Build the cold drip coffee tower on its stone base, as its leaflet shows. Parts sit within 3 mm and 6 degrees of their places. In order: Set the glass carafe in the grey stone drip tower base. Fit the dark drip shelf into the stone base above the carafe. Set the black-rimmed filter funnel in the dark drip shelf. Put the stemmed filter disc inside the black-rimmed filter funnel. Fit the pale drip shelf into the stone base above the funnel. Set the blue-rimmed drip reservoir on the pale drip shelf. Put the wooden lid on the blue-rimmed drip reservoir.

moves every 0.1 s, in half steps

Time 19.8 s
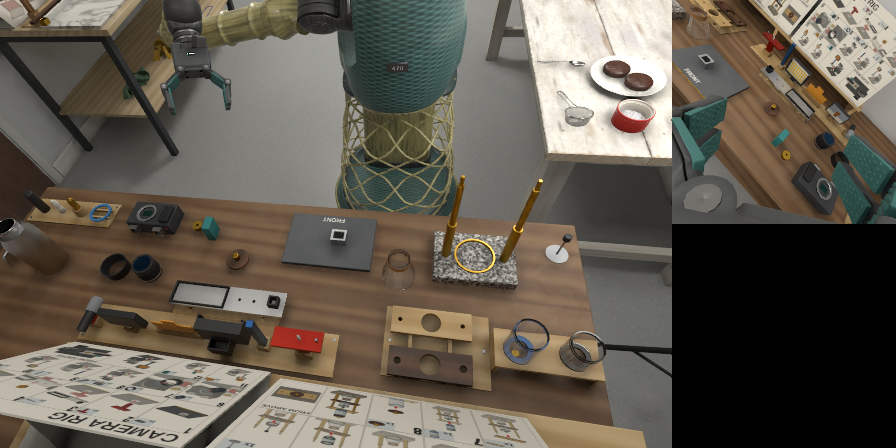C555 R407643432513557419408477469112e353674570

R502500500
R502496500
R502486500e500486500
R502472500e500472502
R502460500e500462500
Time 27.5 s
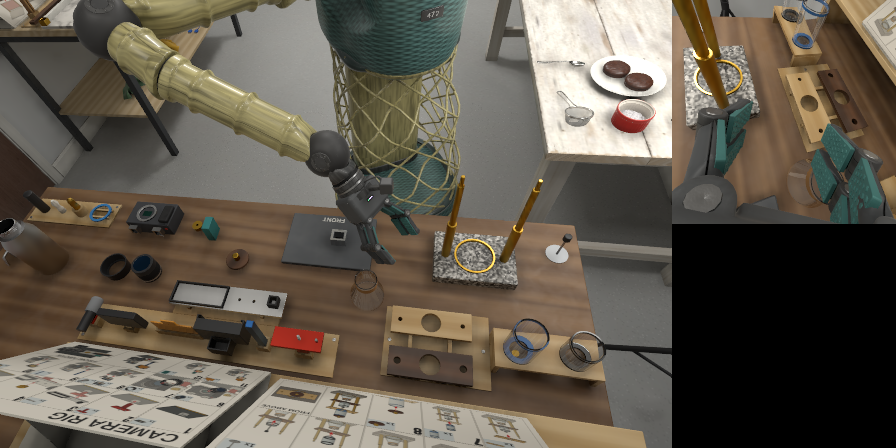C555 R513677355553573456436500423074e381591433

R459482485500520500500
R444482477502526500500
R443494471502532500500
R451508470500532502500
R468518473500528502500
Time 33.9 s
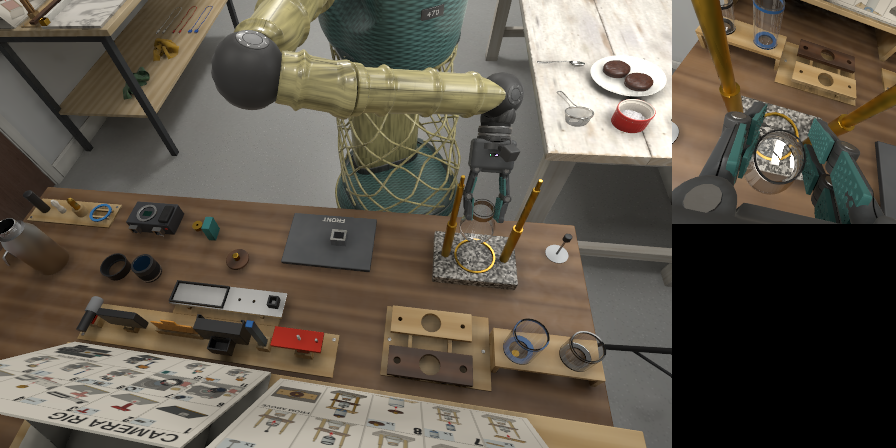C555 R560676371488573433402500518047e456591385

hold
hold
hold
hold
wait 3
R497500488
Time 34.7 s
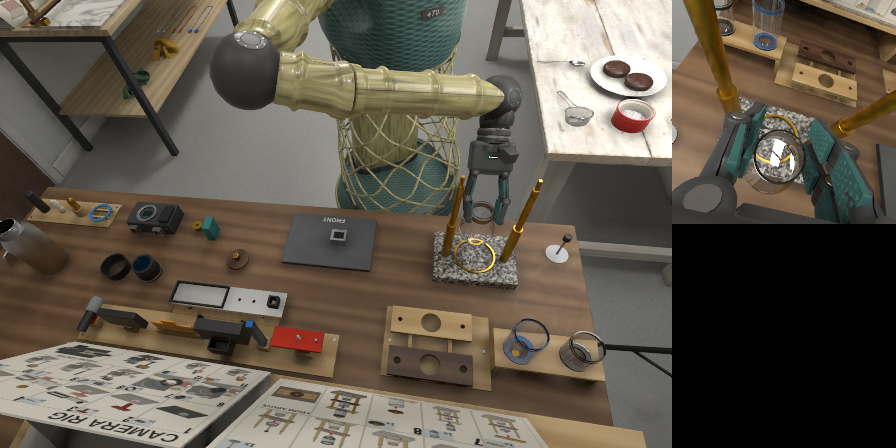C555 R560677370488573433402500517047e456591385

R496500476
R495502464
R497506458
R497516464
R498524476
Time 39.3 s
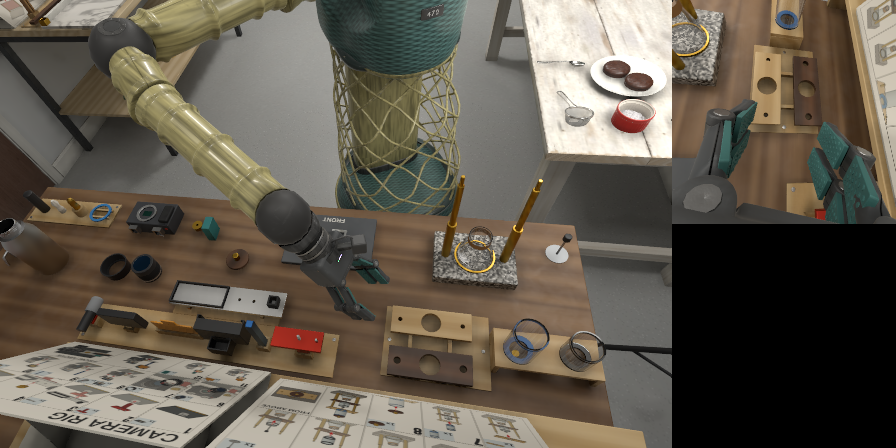C555 R498675323554581478462500407067e388600424

R522546426492472481500
R530550431492476479500
R532548449495482482500
R531542467495486488500
R527532482495492492500
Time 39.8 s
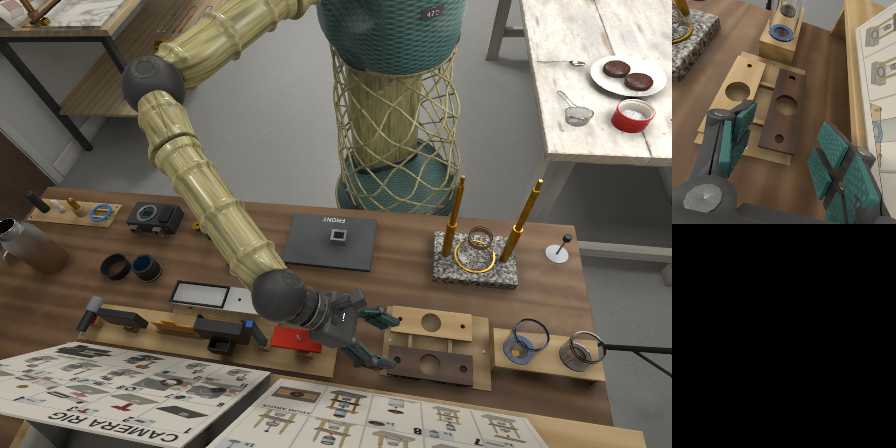C555 R503687308570571487481501402067e400613412

R517522493
R508510499
R504502502500500500500
hold
hold
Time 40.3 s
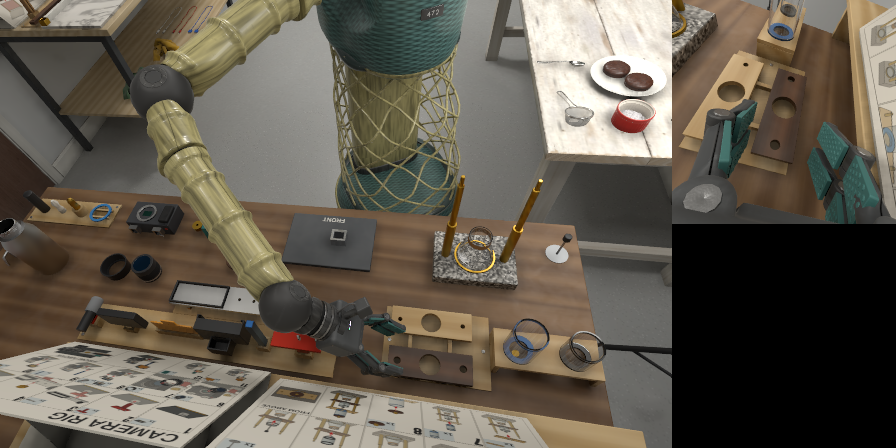C555 R507692306572569488484500401067e403616410

hold
hold
hold
R502498502
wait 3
R506508500
R512518499
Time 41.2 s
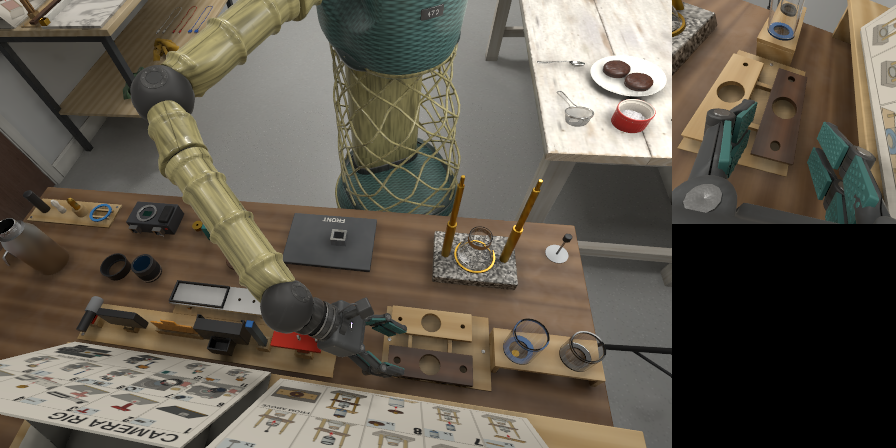C555 R507693306572569488484500401066e403616410

R518532499500500498500
R522542498
R516542499500502500500
R508534499
R504524502
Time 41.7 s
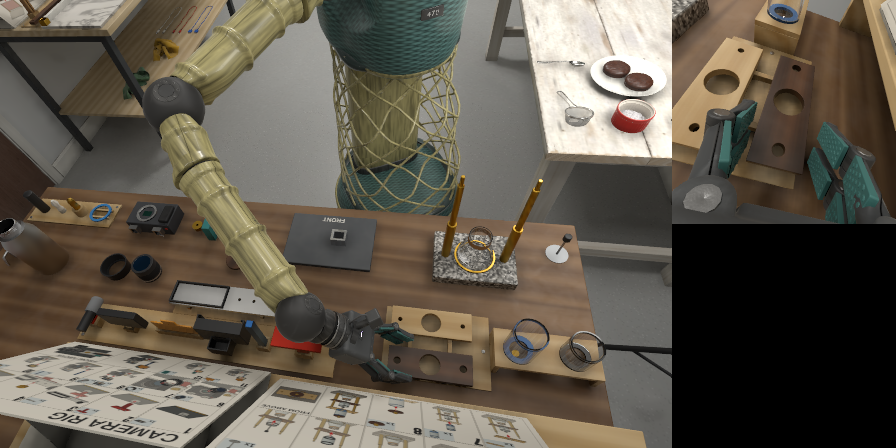C555 R511703305572568488483500401067e407621408

R502516502
R500510500
R500502500
hold
R502498502500500500460
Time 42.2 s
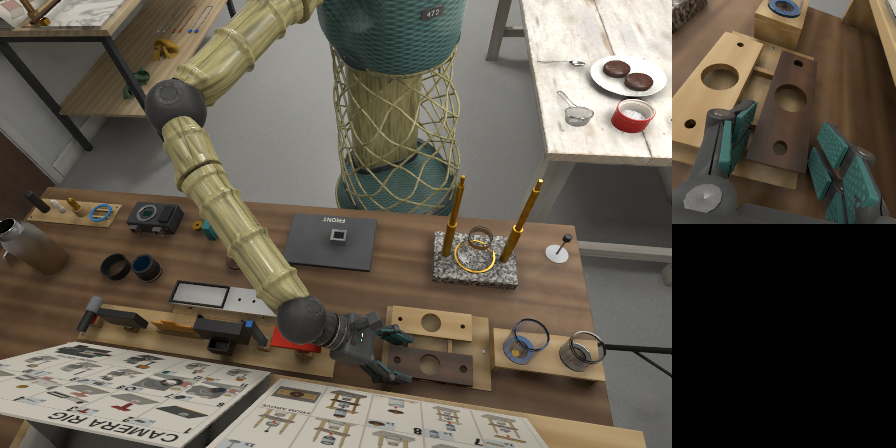C555 R511705305572568488483500401066e407622408

R502498502500500500460
R500498500500500500460
R500498500500500500490
R502498500500500500490
R502498502500500500490
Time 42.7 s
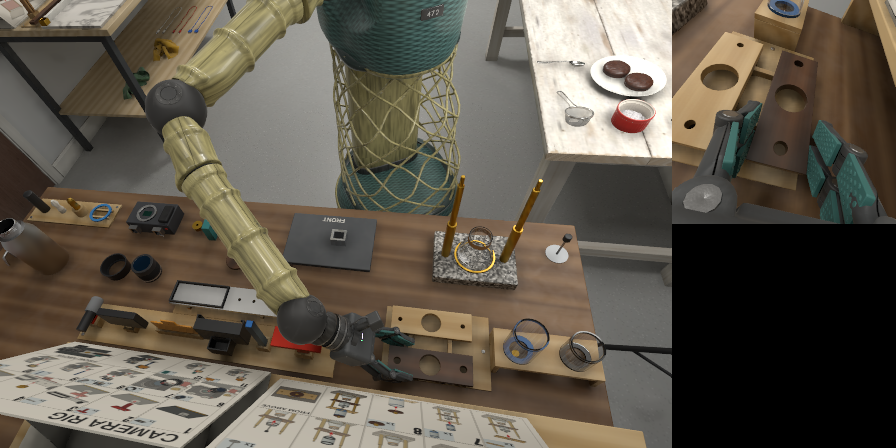C555 R511705305572568488483500401057e407622407

hold
hold
hold
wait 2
R500486500
R500470502
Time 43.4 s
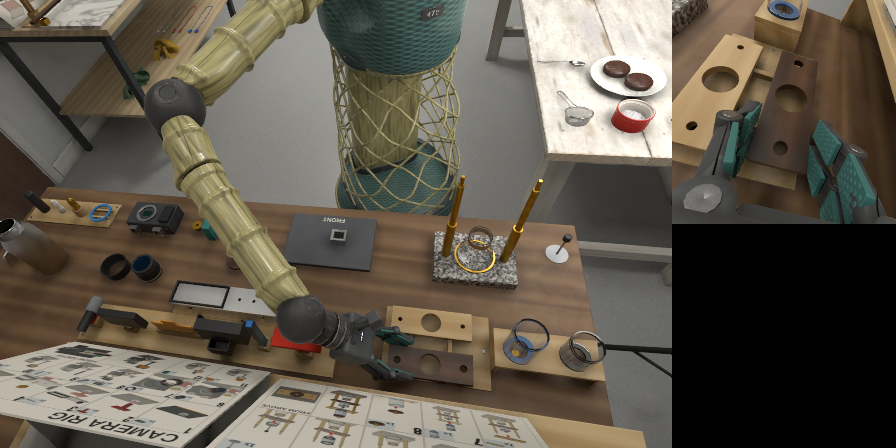C555 R511704305572568488483500401057e407622408

R502452504
R505438508
R512424521500498500500
R517416537
R526414548500498500500
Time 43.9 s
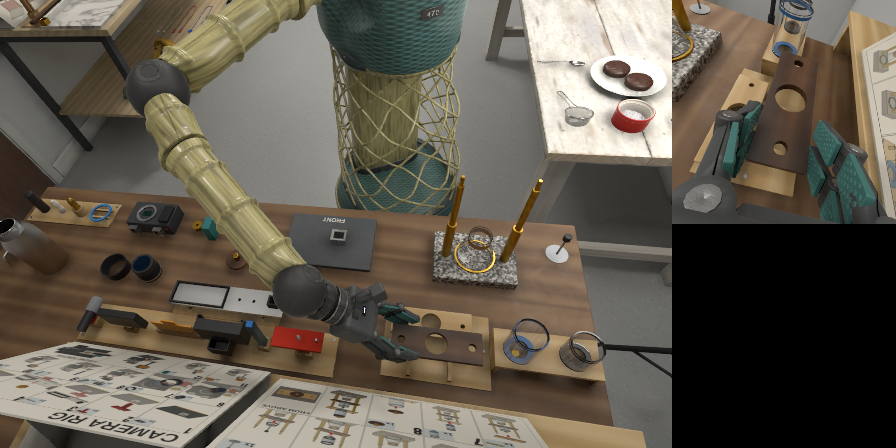C555 R513686310572568488483500401057e402613411

R530414552
R534414549502496500500
R536414543
R535412537
R535408533
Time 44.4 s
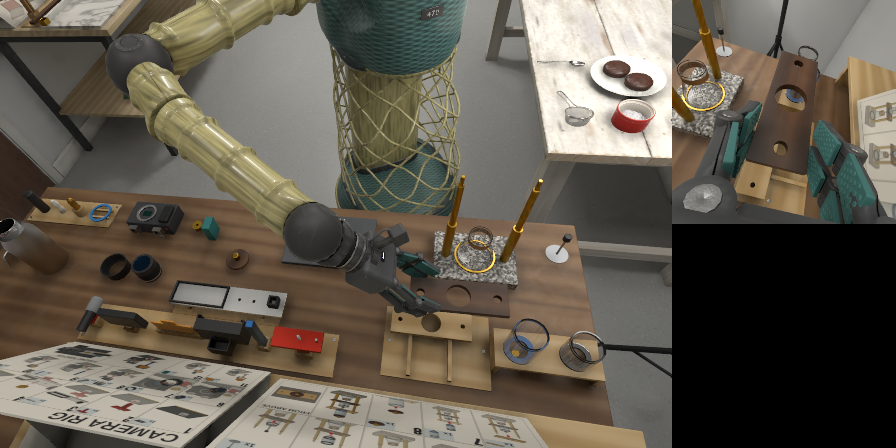C555 R523660323572568489485500401057e397602414

R537408531
R539412531500500500500
R543414537
R544418543500502500500
R546426550
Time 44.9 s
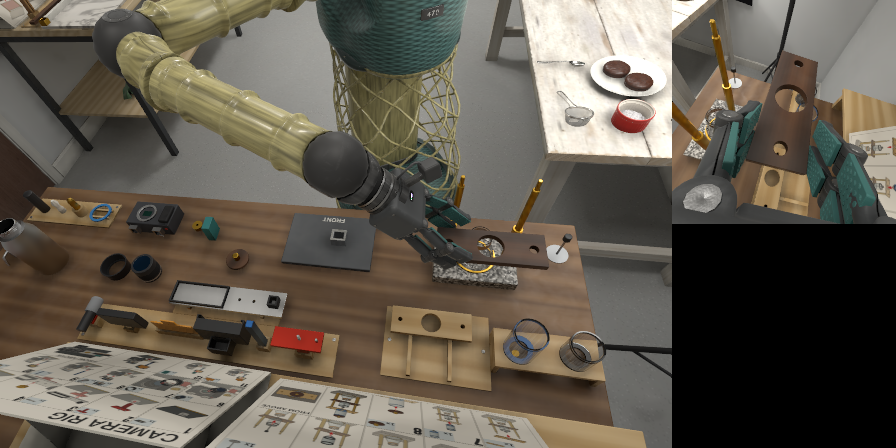C555 R533638331572568488483500401057e397592415

R549434560
R552448570
R550460576500502500500
R549474578
R545486579
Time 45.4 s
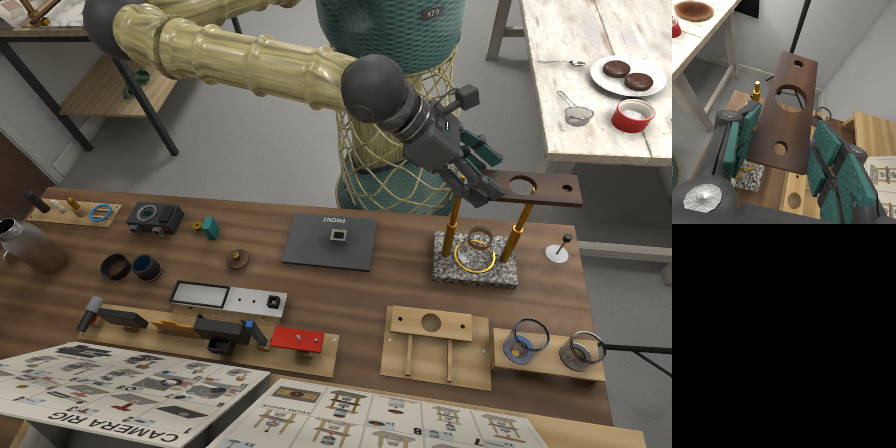C555 R547625353572568486482500402057e398583416

R538500567e502494500
R529506554
R519510537
R512508521
R505506510
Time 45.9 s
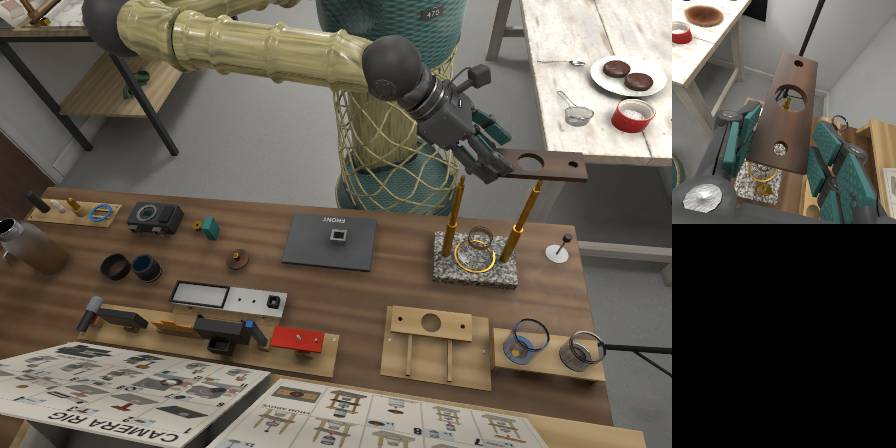C555 R553627364572568487482500402057e399581416

hold
R500500500
hold
hold
R492500503
R480500504
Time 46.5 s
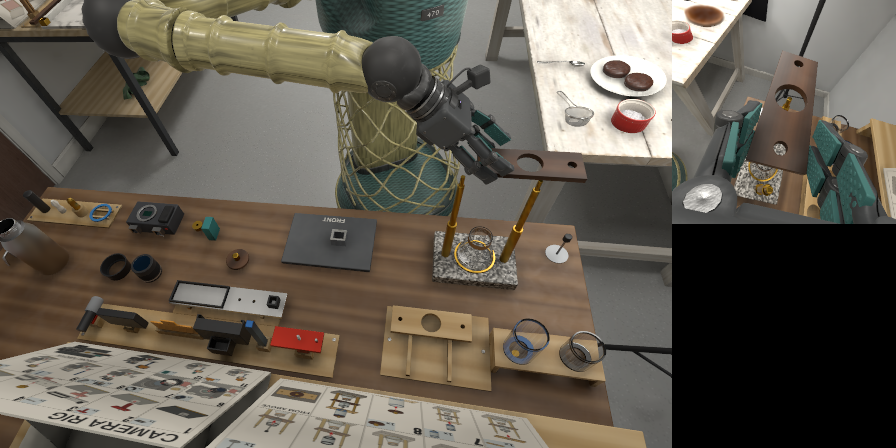C555 R553627364572568487482500402057e398582417

R466504505
R460510505
R470522504
R480532502
R492536501
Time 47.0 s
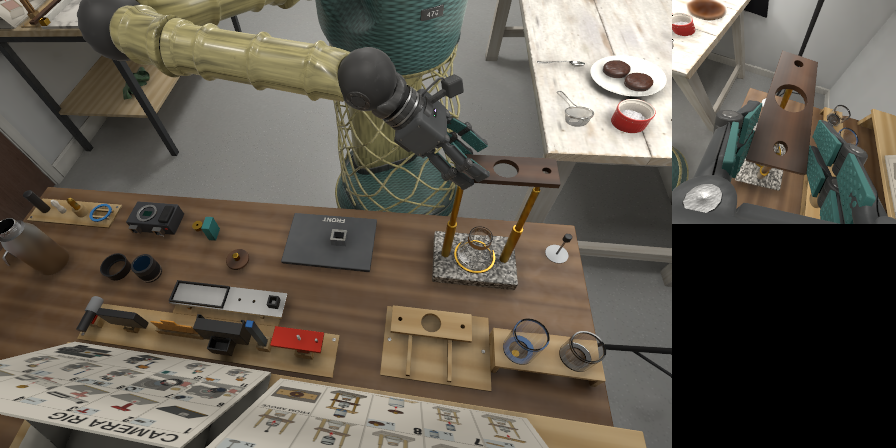C555 R544632365572568487482500402057e392586422

R498534500
R500530500
R502528500
R502524502
R502518502
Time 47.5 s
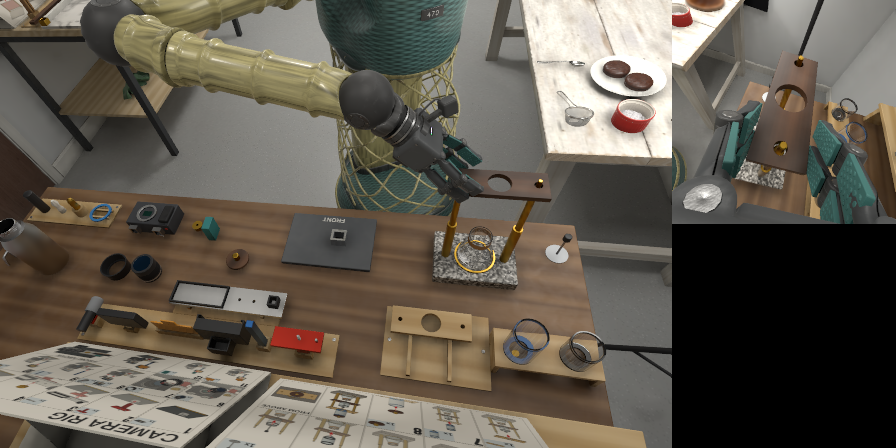C555 R544640365572568487482500402057e392588421

hold
R500502500
hold
hold
R502512502
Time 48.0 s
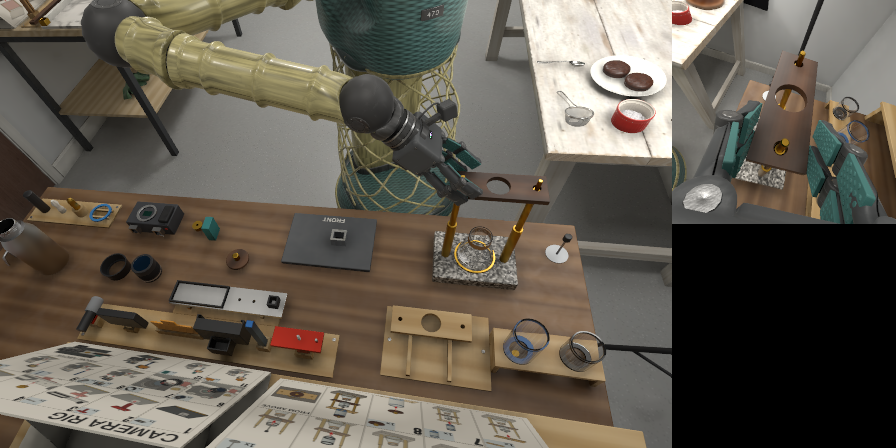C555 R544642365572568487482500402057e392588421

R502526500
R502538500
R500546500
R500554500
R502558500
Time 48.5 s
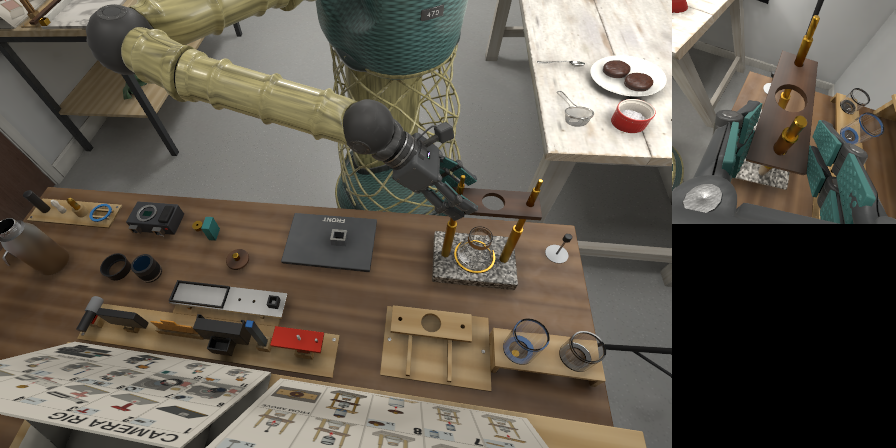C555 R544655364572568487482500402057e393592420

R502558500
R500558500
R502552500
R500546500e505522494
R500534500
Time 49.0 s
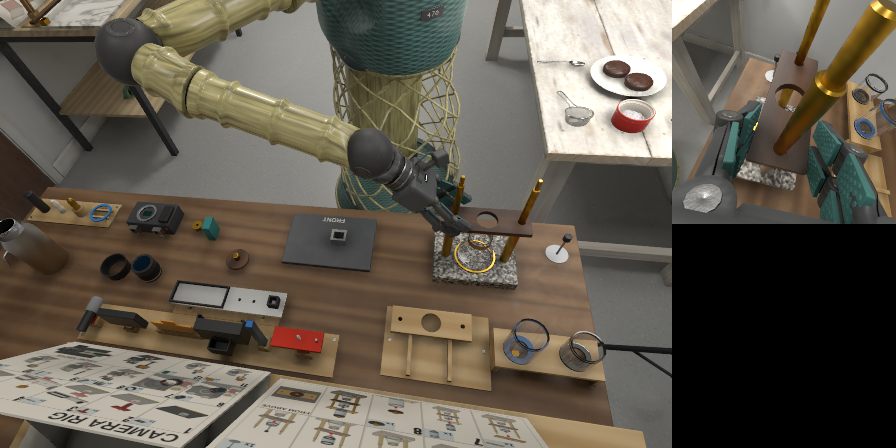C555 R544669365572568487483500402057e394596417

R500524500
R502510500
hold
hold
R500500500500500500510
hold
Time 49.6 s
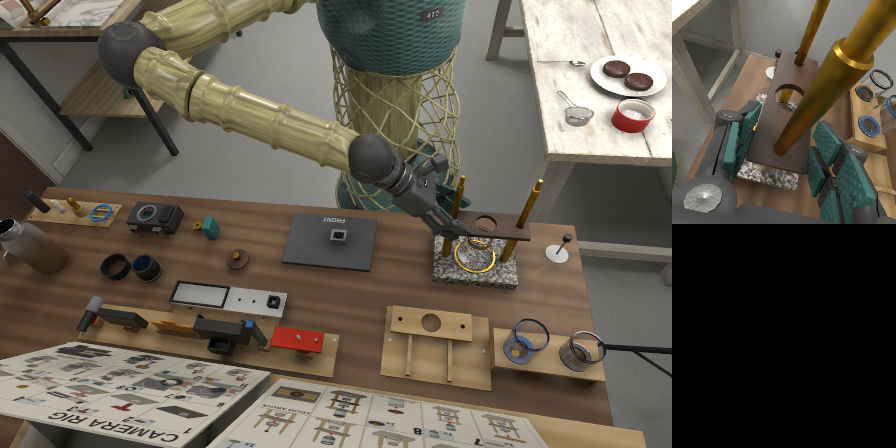C555 R544671365572568487483500402057e395598417

hold
hold
hold
hold
R490488503
R478478506
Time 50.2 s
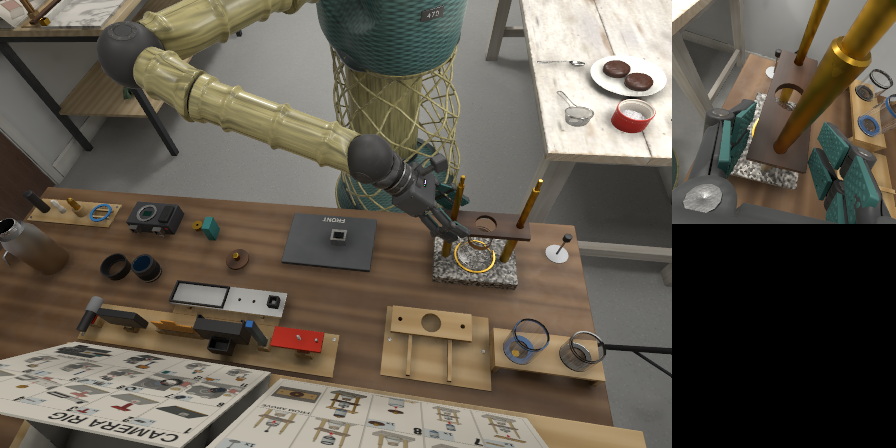C555 R543670365572568487483500402067e394598418

R467468509
R458460505
R445458488
R435458469500498502500
R445466446500500504500
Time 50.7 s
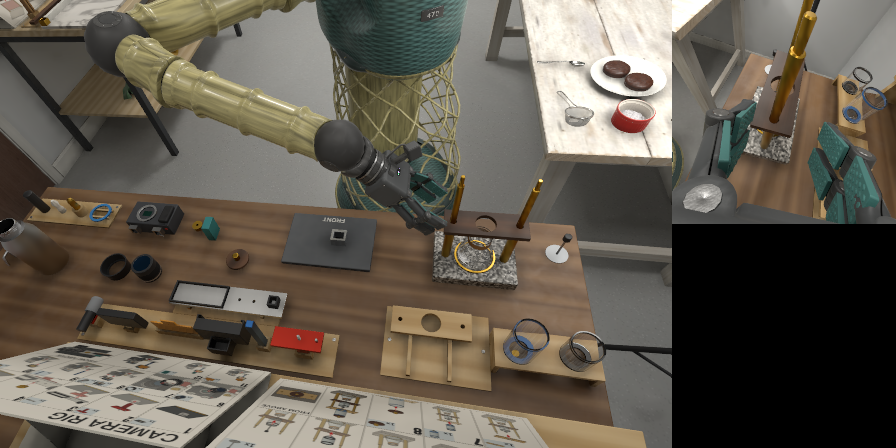C555 R531661363572568487482500402067e384598428

R472478428502506504500
R509486413502514506500
R541492410500518506503
R565494416500520506500
R580496425500524506500
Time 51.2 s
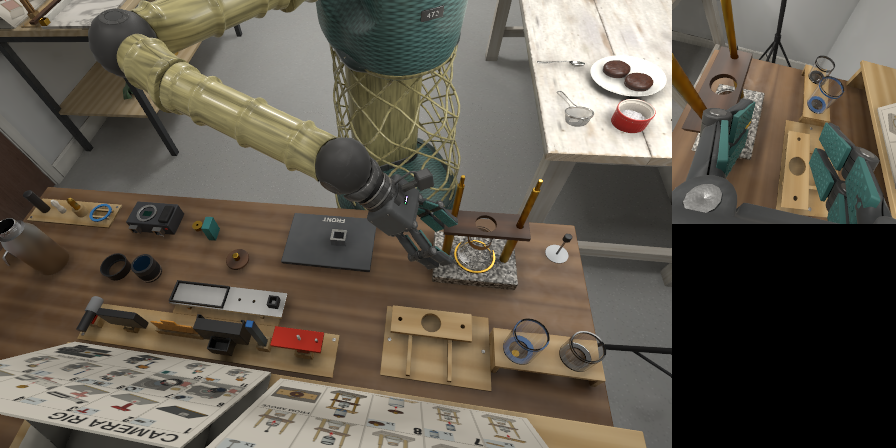C555 R531656342567572482473501404070e395592417

R589498432500526504500e591464430
R593500440500526504500e595466434
R596504444500524504500
R600508448500524502500
R600512452500526502500
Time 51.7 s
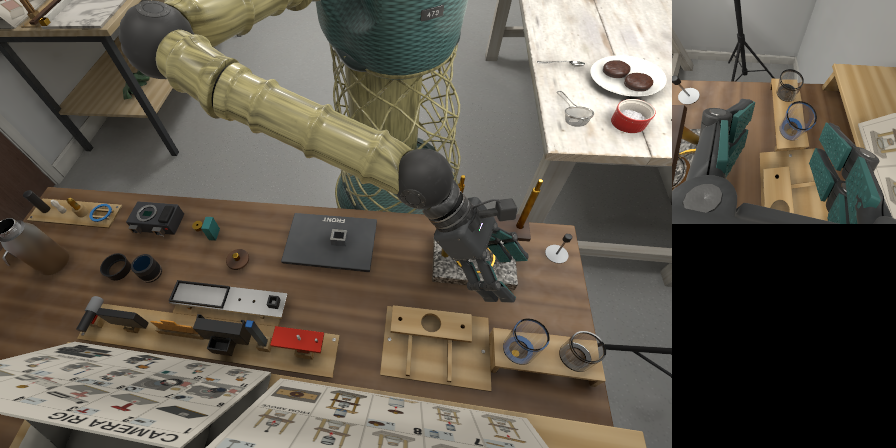C555 R557657323558575468450501413070e422583400

R601514454500526502500
R599520454500524504500
R595530454500524504500
R587542457500522502500e609516465
R575552460500518500500
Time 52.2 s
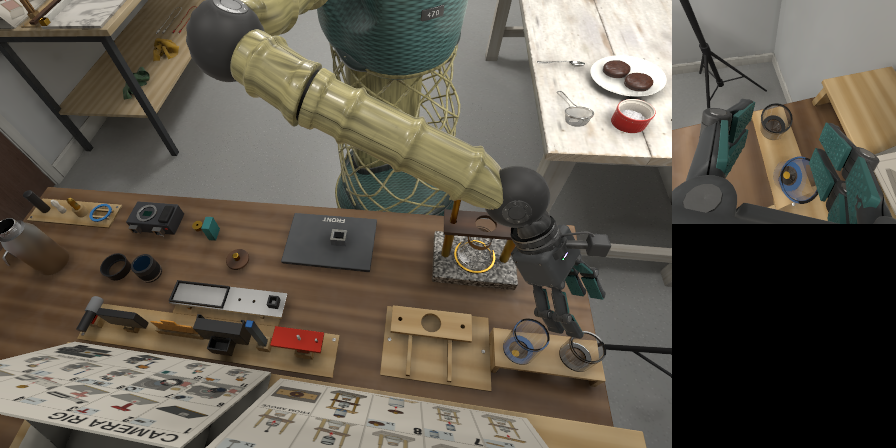C555 R581663311548577458434501425070e453581388

R554558467500514500500
R534556475498508500500
R519542484498504500500
R509530493
R506514500
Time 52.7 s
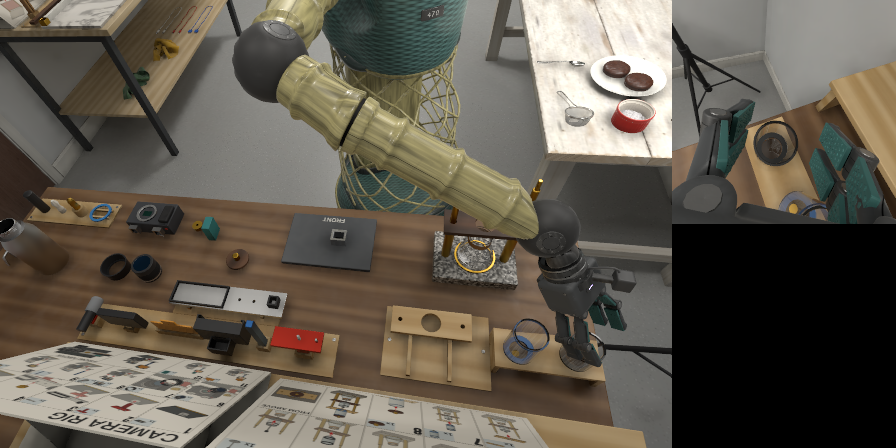C555 R592677304544577454427501431070e467588384

hold
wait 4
R500500500
hold
hold
R504508498
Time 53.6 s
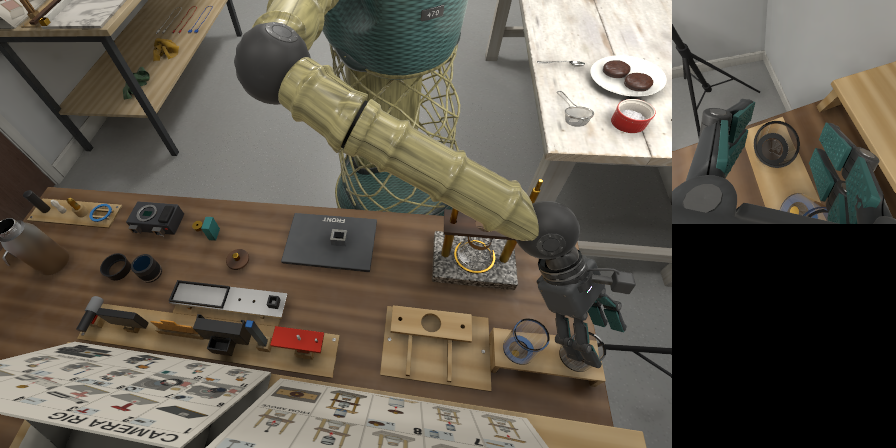C555 R592677304545577454428500431070e467588384

R509518493
R513532489
R513538489
R509538491
R506532496
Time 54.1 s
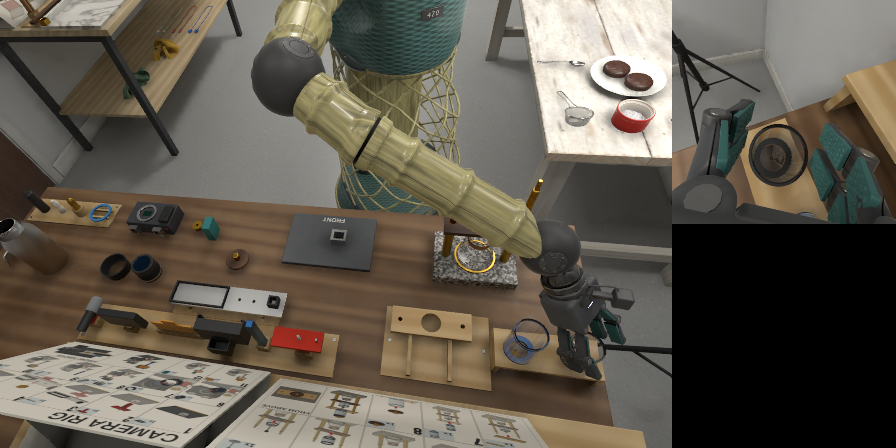C555 R595687301545577454428500431070e472593383

R502522498
R500516500
R500510502
hold
hold
R500498502500500500460
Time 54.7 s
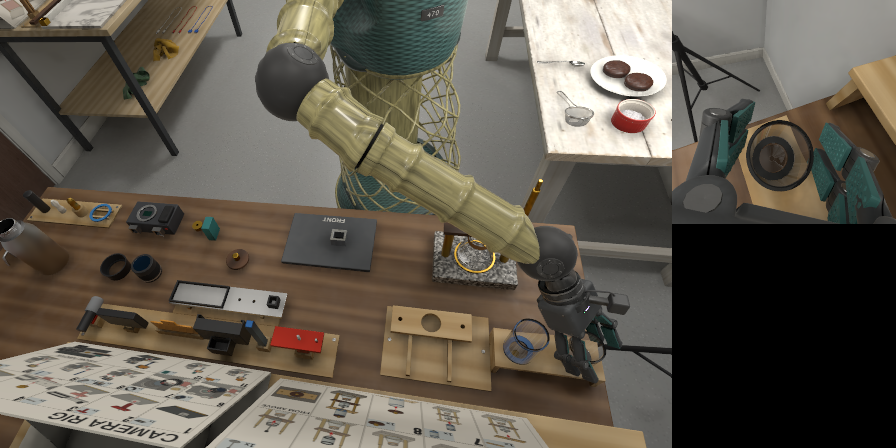C555 R595690301545577454428500431070e473596382

R500500500500500500460
R500500500500500500460
R500500500500500500460
R500500500500500500490
R500500500500500500490
R500500502500500500490
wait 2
R502500500
hold
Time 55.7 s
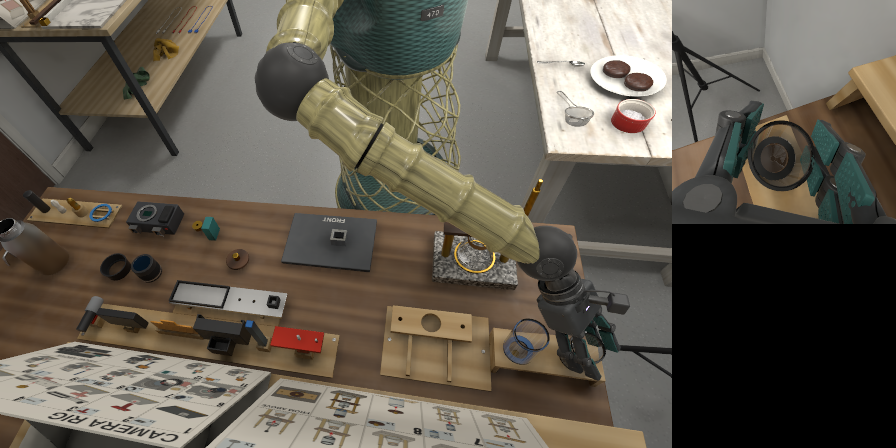C555 R595690301545577454428500431054e473596382

hold
hold
R500486500
R500470500
R500454502
R500444506500502502500
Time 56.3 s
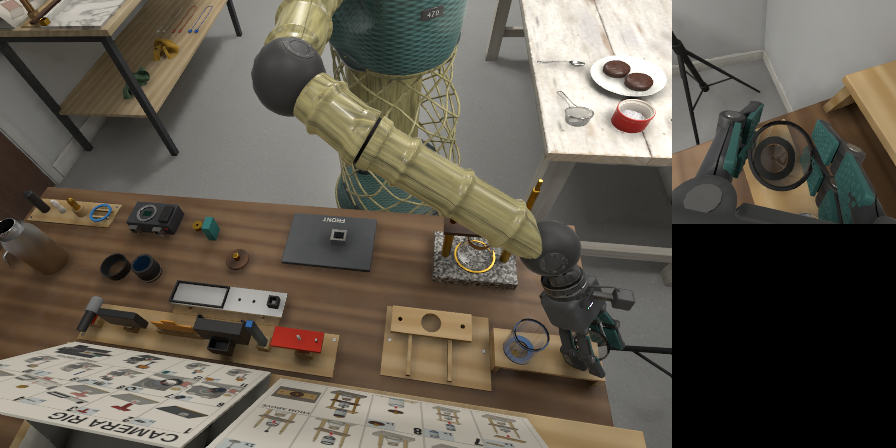C555 R595684301545576454428501431054e472593383

R502436520500508502500
R503432540500516500500e489454507
R507432562500524500500
R512434575500528500500
R515440585500530502500
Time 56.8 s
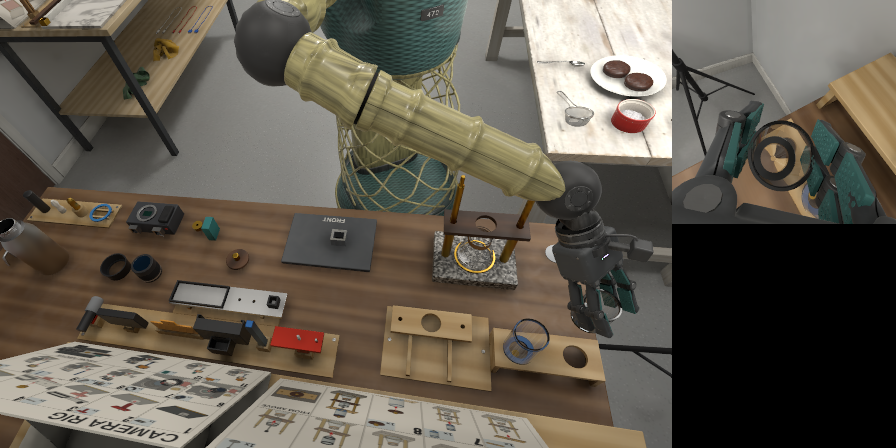C555 R596667314536576446417500444054e469579385

R515446589502528502500
R516452591502528502500
R514456591500528502500
R514460595500528502500e529462510
R510464598502526502500
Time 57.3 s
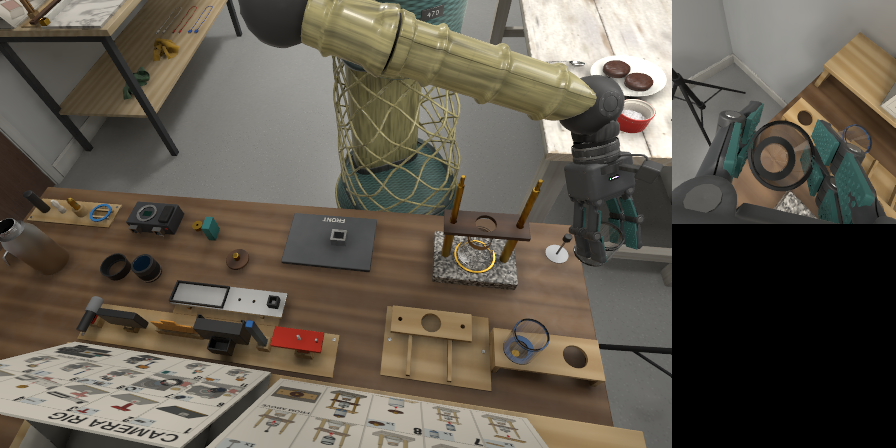C555 R599654336522576439406500466054e475566388

R504468598502526502500
R496472601500526502500
R484476600500528502500
R470480597502528502500
R449486586502526502500
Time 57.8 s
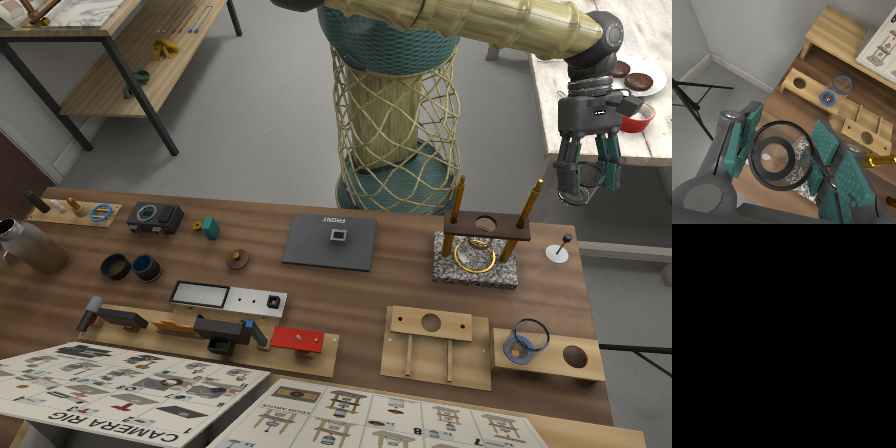C555 R596646365505576436400500493054e481556392

R432494572500524502500e476486506
R414500551500522500500e454492506
R404506532502520502500e440494507
R402510510502518502500
R409514491502514502500
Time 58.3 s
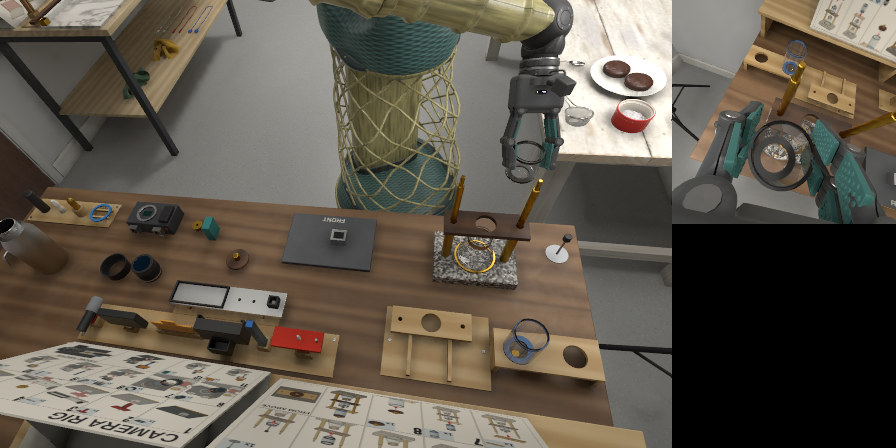C555 R573646377493576436401501512054e468554394

R428516478502510502500
R447516470
R470514474500504500500
R486510481
R497504490
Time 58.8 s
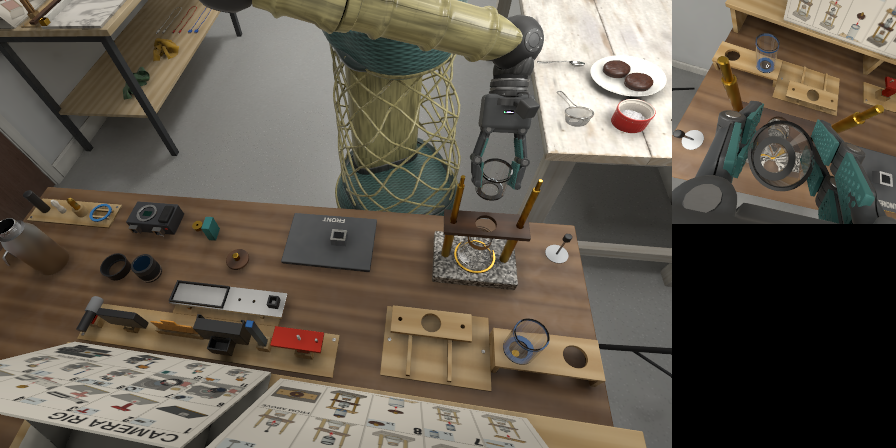C555 R560650371489577437402500518054e457556395

hold
R500498500
hold
R500500498
R499500490
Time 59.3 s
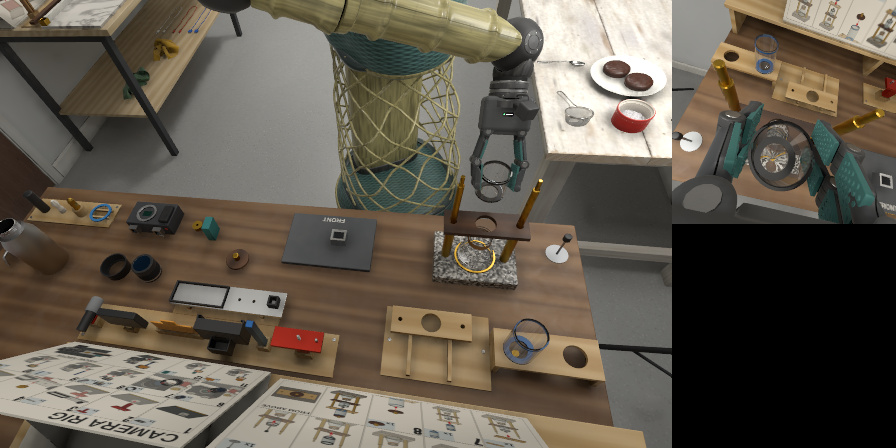C555 R560650370489577437402500518054e456556395

R496500478
R493502466
R493506458
R493514462
R496522472498498500500
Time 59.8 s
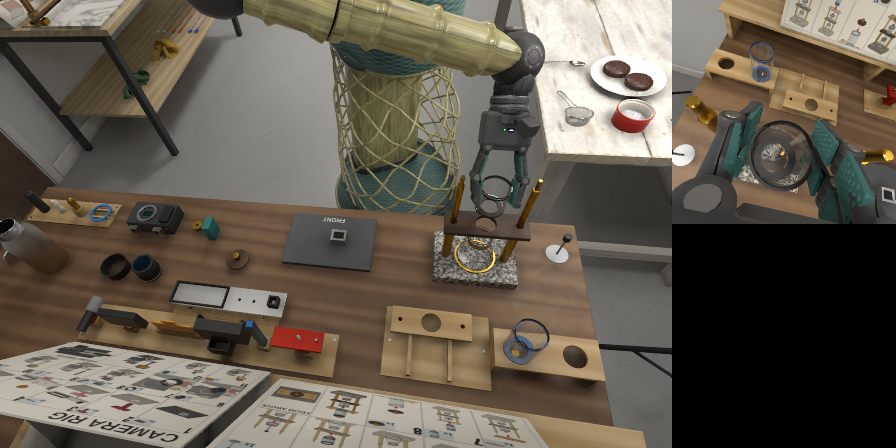C555 R559651362489577437402500518054e454558394

R499526486
R500526496
R500526500
R500524502
R500520502
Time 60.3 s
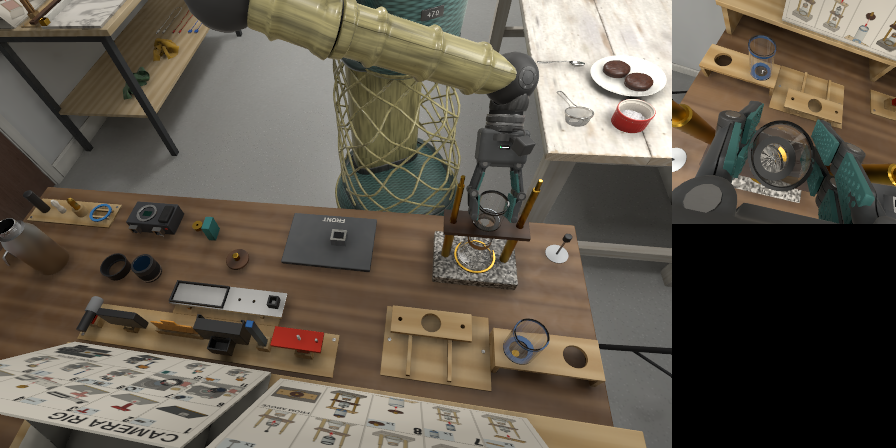C555 R558658359489576436401500517054e455562393

R500518502
hold
R502502500
hold
hold
R500502500500500500510
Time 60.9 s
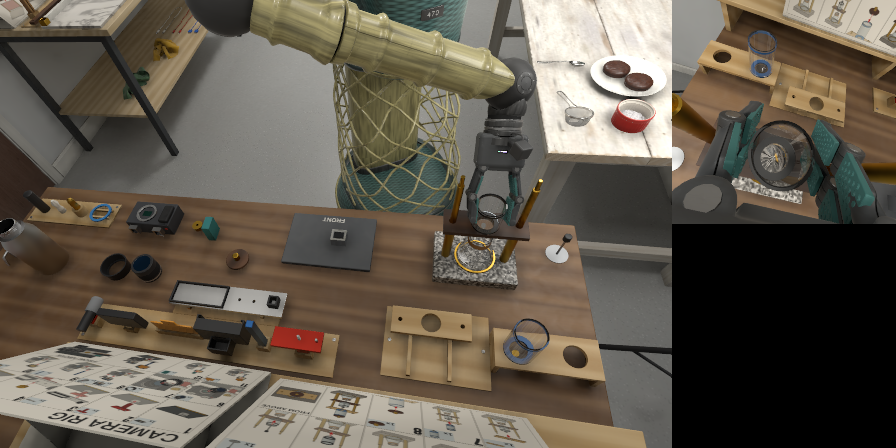C555 R558661359489576436401500517054e455563392

hold
hold
hold
hold
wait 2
R503488510
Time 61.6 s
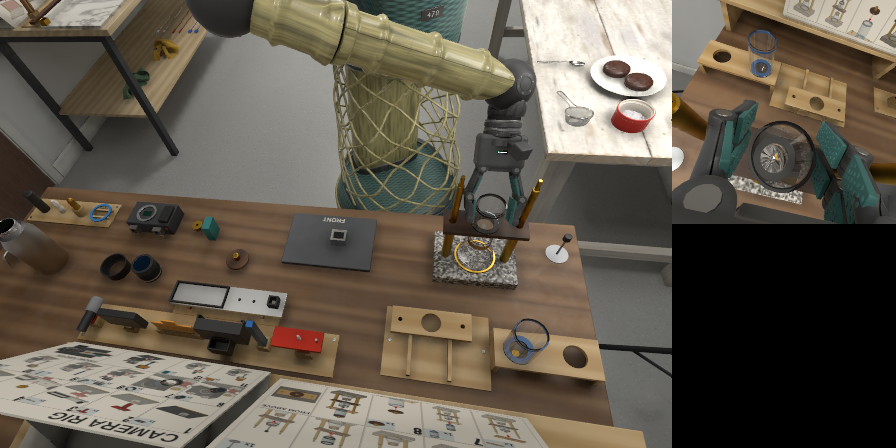C555 R558661359489576436401500517064e455564392

R506474522
R507464532
R511462539500498502500
R532468546500492502500e520482502
R557478554498484500497
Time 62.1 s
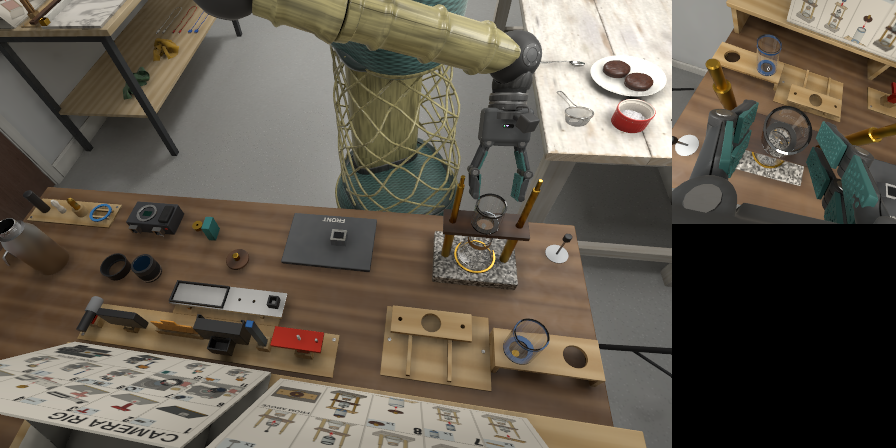C555 R562653368491576436401500514064e458558394

R576498548496478500500
R591512537496476500492
R598530520498476500500
R596542502498476498495
R589554485498476498500
